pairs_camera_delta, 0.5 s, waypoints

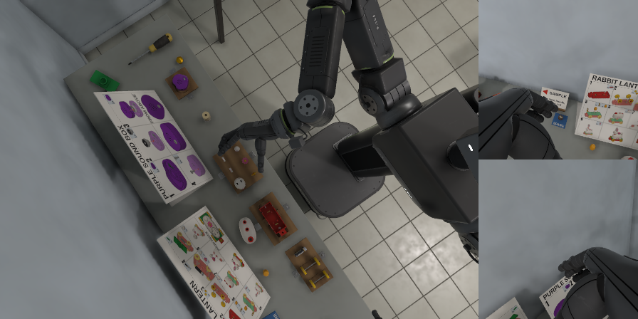R 4 1 764, -31 78 55, -91 -41 6, 81, tips 13 -10 103, 18 89 104, 3 90 105, -11 90 102, -24 88 86. L 320 430 845, -52 -38 76, 40 -90 -17, 81, tips 13 10 103, 18 -89 104, 3 -89 105, -11 -90 102, -24 -88 86. Base. Camera 2058, 1 -9 -100

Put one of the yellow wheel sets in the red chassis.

R: position x=+0 y=+0 z=+0 rotation rx=+0.0 ry=+0.0 rz=+0.1 | L: position x=+47 y=+0 z=+175 rotation rx=-4.1 ry=-10.0 rz=+37.3 thumb thumb_x=+0 thumb_y=+0 thumb_z=+0 | base forward=+0 left=+0 turn_left=+0.0
